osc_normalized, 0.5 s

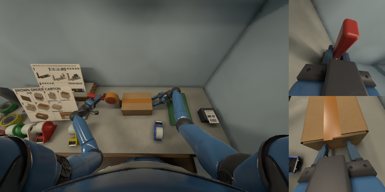R 610 -83 75, -4 78 -62, 100 5 0, 60. L 600 376 162, 89 -41 -20, 3 -39 92, 28. Base. Head 0 52. Camera 106 0 814, 61 0 -79, 0 -100 0

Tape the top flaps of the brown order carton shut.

[0.000, 0.000, 0.000, 0.000, 0.000, 0.000, -0.28, 0.015, -0.218, 0.231, 0.451, 0.030, -0.008, 1.00, 0.000, 0.000, 0.000, 0.000, 0.000]
